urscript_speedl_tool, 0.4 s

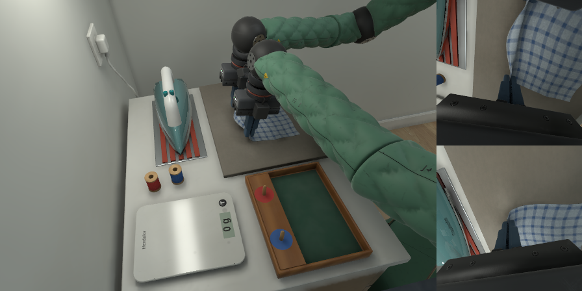R 19 526 701, -18 98 -3, 96 18 21, 2. L 51 525 568, -18 98 -3, 96 18 20, 2. Base. Camera 566, -4 71 70, 100 6 0

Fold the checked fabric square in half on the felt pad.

speedl(in_tool([-0.006, 0.123, -0.092, 0.58, 0.01, 0.00]), a=5) # right
rq_move(251) # right
speedl(in_tool([-0.003, 0.136, -0.095, 0.57, -0.01, 0.00]), a=5) # left
rq_move(254) # left
set_base([0.000, 0.000, 0.000])
